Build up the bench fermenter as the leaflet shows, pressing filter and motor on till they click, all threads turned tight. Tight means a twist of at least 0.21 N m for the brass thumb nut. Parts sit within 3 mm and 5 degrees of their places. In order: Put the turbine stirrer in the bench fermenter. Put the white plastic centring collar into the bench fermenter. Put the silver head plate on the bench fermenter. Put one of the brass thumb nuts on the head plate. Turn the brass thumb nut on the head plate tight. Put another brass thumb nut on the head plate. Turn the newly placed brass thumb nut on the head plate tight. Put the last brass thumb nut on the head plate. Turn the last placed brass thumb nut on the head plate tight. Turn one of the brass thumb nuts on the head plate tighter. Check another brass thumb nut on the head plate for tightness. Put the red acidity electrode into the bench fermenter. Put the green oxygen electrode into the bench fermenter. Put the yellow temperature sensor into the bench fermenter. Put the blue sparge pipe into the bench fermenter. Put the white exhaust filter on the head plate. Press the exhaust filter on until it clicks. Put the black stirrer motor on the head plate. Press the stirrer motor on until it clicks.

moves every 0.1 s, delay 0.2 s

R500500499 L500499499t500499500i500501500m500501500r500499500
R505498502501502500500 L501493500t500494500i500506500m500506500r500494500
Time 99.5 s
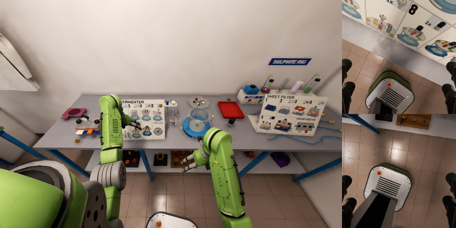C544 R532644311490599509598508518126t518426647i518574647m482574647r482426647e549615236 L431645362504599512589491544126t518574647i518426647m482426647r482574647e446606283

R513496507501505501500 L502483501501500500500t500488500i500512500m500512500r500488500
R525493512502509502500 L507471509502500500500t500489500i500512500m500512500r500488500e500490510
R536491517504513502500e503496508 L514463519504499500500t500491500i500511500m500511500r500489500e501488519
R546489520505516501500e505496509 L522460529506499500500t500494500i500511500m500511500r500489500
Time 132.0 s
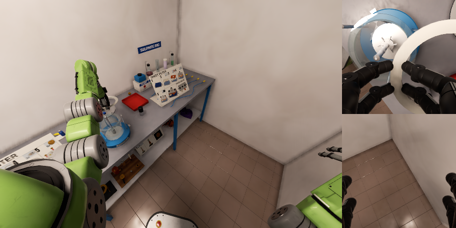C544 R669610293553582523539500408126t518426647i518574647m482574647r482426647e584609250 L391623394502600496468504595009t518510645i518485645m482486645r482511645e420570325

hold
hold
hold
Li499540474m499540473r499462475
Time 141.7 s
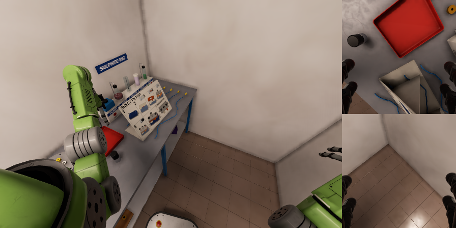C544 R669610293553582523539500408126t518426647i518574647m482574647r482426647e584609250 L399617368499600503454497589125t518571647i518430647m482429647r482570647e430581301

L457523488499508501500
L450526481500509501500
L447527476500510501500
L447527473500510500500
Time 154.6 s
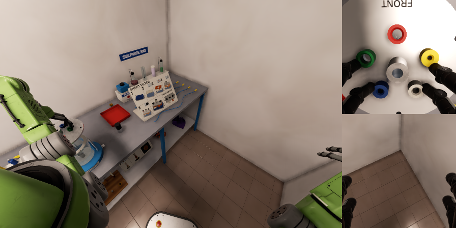C544 R668611294553582523539500408126t518426647i518574647m482574647r482426647e583610252 L352615341500600500433500426093t516549647i518440647m482457646r482542647e404580295

Li491554493m492547485r492450482
Li491554493m492547485r492451482
Li491554493m492547485r492451482
Li491554493m492547485r492451482
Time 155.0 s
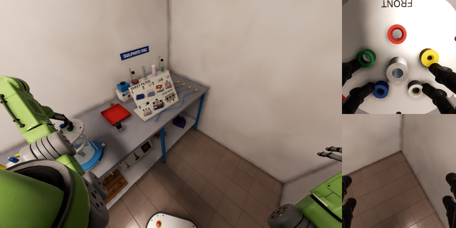C545 R669610294553582522539500408126t518426647i518574647m482574647r482426647e587610249 L353617341501600499433500426093t516549647i518440647m482457646r482542647e407580292

Li491554493m492547485r492450482
Li490554493m491547485r492450482
Li490554493m491547485r492450482
Li490554493m491547485r492451482
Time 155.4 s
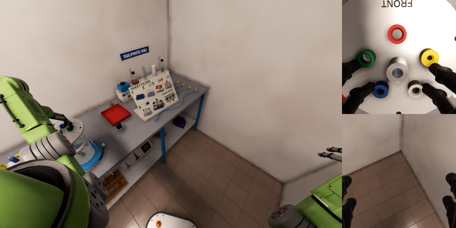C544 R669611293553582523539500408126t518426647i518574647m482574647r482426647e585610251 L353616341500600500433500426093t516549647i518440647m482457646r482542647e406580293

Li490554493m491547485r491451482
L502500497i490554493m491547485r491451482
L502506496i490554493m491547485r491450482
L502512497i490554493m491547485r491450482e502509498
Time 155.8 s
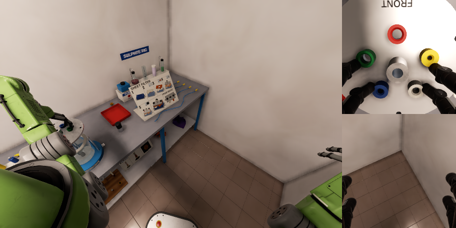C544 R669610293553582522539500408126t518426647i518574647m482574647r482426647e586610250 L353616341501600500433500426093t516549647i518440647m482457646r482542647e407580292

L501515497i490554493m491547485r491451482e503508497
L501511498i490554493m491547485r491450482e503505497
L501503498i489553493m491547485r491451482e502501499
Li489553493m490547485r491451482e501499500
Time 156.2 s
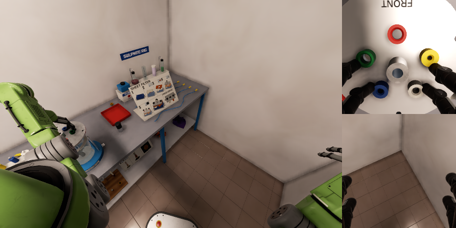C544 R669610294553582523539500408126t518426647i518574647m482574647r482426647e586610250 L353624340501600500433500426093t516549647i518440647m482457646r482542647e407584291

Li489554493m490547485r491451482
L502496498t504470495i489554492m490547484r491451481
Li489554492m490547484r491451481
Li489553493m490547485r491450482
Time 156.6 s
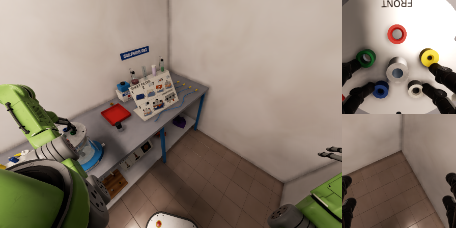C544 R669610293553582523539500408126t518426647i518574647m482574647r482426647e586610250 L353624340501600500433500426093t516549647i518440647m482457646r482542647e408584291

L501496498i489553493m490547485r491450482
L501496497i489553493m490547485r491450482
Li489553493m490547485r491450482
Li489553493m490547485r491450482
Li489553493m490547485r491450482
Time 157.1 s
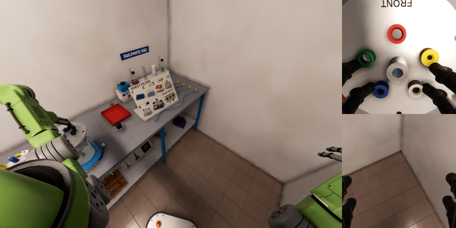C544 R669610293553582523539500408126t518426647i518574647m482574647r482426647e586610250 L353624340501600500433500426093t517549647i518440647m482457646r482542646e408584291

L502497499500501500500i489553493m490547485r491450482
L502501500499502500500i489553493m490547485r490450482
L502504500499503499500i489553493m490547485r490450482
L502505500499503499500i489553493m490547485r490450482
L501504500i489553493m490547485r490450482
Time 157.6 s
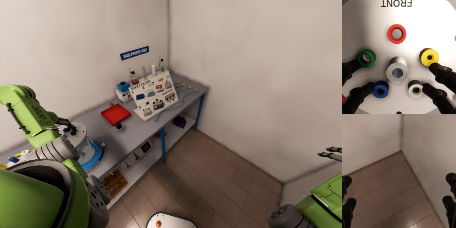C544 R669610294553582523539500408126t518426647i518574647m482574647r482426647e586610250 L353625340501600499432500427093t517549647i518440647m482457646r482542646e408585291

L501504499i489553493m490547485r490450482
L501503498i489553493m490547485r490450482
L502503498i489553493m490547485r490450482
L502504498i489553493m490547485r490450482
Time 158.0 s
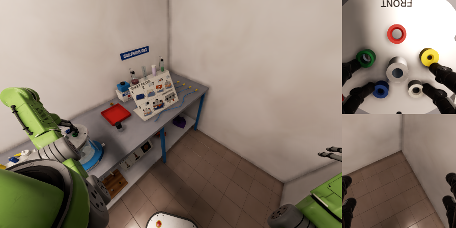C544 R669610293553582523539500408126t518426647i518574647m482574647r482426647e586610250 L353629340501600498430500428093t517549647i518440647m482457646r482542646e408587291

L501504499i489553493m490547485r490450482
L501504499i489552493m490547485r490450482
L501504498i489552493m490547485r490450482
L501504498i489553493m490547485r490450482
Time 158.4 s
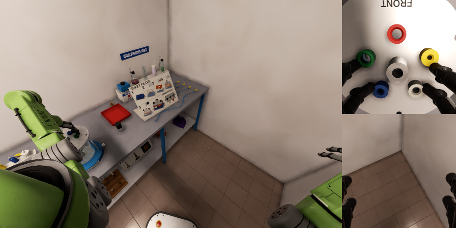C544 R669610293553582523539500408126t518426647i518574647m482574647r482426647e586610250 L353632340501600498430500428093t517549647i518440647m482457646r482542646e408589292

Li489553493m490547485r490450482
Li489553493m490547485r490450482
Li489552493m490547485r490450482
Li489552493m490547485r490450482
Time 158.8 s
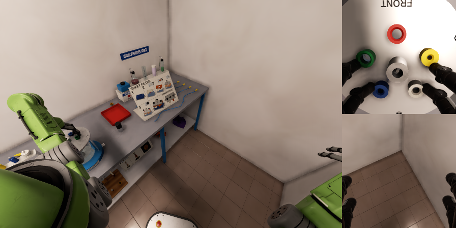C544 R669610293553582523539500408126t518426647i518574647m482574647r482426647e586610250 L353634340501600498430500428093t517549647i518440647m482457646r482542646e408592291

L502498498i489553493m490547485r490450482
L501503498i489553493m490547485r490450482
L501507499i489552493m490547485r490450482
L501507499i489552493m490547485r490450482
L501505499i489552493m490547485r490450482
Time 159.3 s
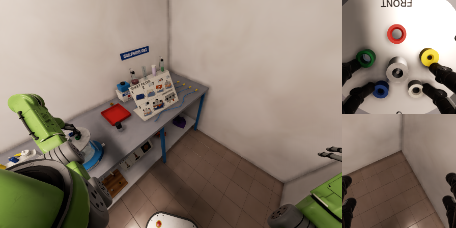C544 R669610294553582523539500408126t518426647i518574647m482574647r482426647e586610250 L353636340501600498430500428093t517549647i518440647m482457646r482542646e408592291

L501501498i489553493m490547485r490450482
Li489553492m490547485r490450481
Li489552493m490547485r490450482
Li489552493m490547485r490450482
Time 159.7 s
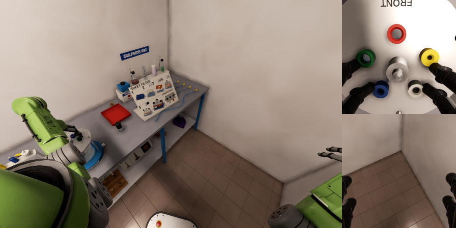C544 R669610294553582523539500408126t518426647i518574647m482574647r482426647e586610250 L353639340501600498430500428093t517549647i518440647m482457646r482542646e408595291

L501500499t502478499i493539499m494536492r494462490
L501500499500501500500t501494500i497511501m498511499r498489499
Lt500501500i500499500m500499500r500501500
Lt500501500i500499500r500501500
Lt500501500i500499500m500498500r500501500
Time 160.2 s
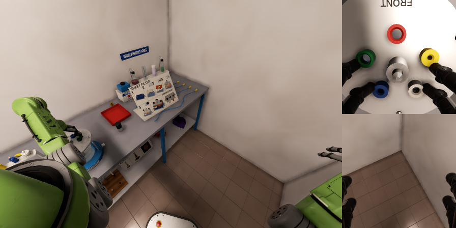C544 R669611294553582523539500408126t518426647i518574647m482574647r482426647e585610251 L353639341501600498430500429095t517550647i518439647m482457646r482544646e408595292

Lt500502500i500498500m500498500r500501500
L501500498t501506499i500494500m500491500r500507500
Lt501513499i500488500m500480500r500519500
Lt502517499i500491500m500472498r500527498
Lt501514500i500496500m500470496r500525498
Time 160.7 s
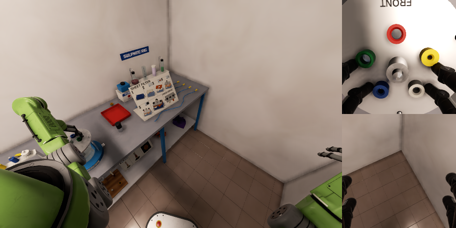C544 R669611294553582523539500408126t518426647i518574647m482574647r482426647e585610251 L353639341501600498430500429106t517555646i518433647m482451646r482549647e408595291

Lm500484497r500510499
Lm500499501r500500501
Lt500499501m500507503
Lm500507503r500497501
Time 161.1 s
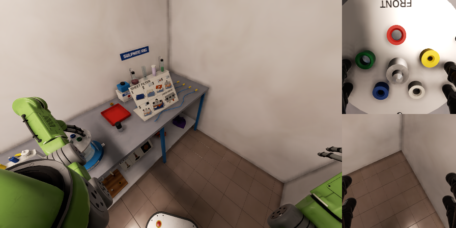C544 R669611294553582523539500408126t518426647i518574647m482574647r482426647e585610250 L353639341501600498430500429126t518571646i518426647m482422644r482575645e408595291

Lt500499500
Lm500502500
hold
Li500502500
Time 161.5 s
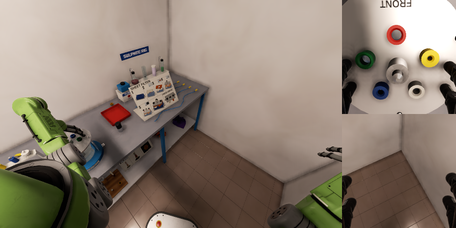C544 R669611294553582523539500408126t518426647i518574647m482574647r482426647e585610250 L353639341501600498430500429126t518570647i518426647m482429647r482571647e408595291

Li500503500
Li500503500
hold
L500499499
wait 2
L500498499m500501500
L500490499t500494500i500505500m500507500r500494500
L499480498t500488500i500511500m500512500r500488500
L494470493500502502500t500489500i500511500m500512500r500489500
L486465485499504504500t500492500i500510500m500512500r500489500
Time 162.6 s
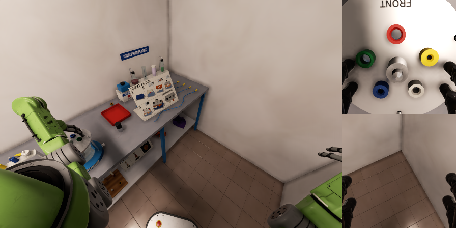C544 R669611294553582523539500408126t518426647i518574647m482574647r482426647e585610250 L353638341501600498430500429122t518569647i518431647m482431647r482569647e407594292

L476465474497507505500t500495500i500510500m500512500r500489500
L468471464494510505500t500496500i500511500m500512500r500489500
L465480459492512504500t500495500i500511500m500512500r500489500
L466489460491512504500t500493500i500511500m500512500r500489500
